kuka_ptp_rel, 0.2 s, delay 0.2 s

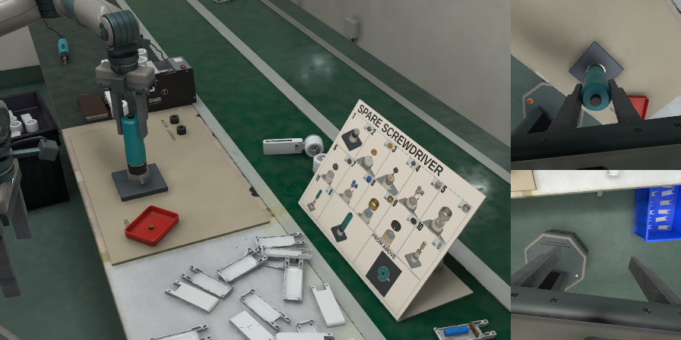R joints 100 64 -76 134 110 -103 73, 408 -309 236, 0 0 -100, 0 -100 0, 128. L joints 100 39 -94 104 98 -91 128, 596 195 171, 0 0 -100, 90 -44 0, 47. Torso joints 599. Base. Camera 651 -1083 897, 16 81 -56, 98 -19 0

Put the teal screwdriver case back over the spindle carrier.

L: PTP_REL {A1 -0.54, A2 -0.01, A3 0.77, A4 -0.01, A5 -0.34, A6 -0.56, A7 -23.12}
L: GRIP(37.3)
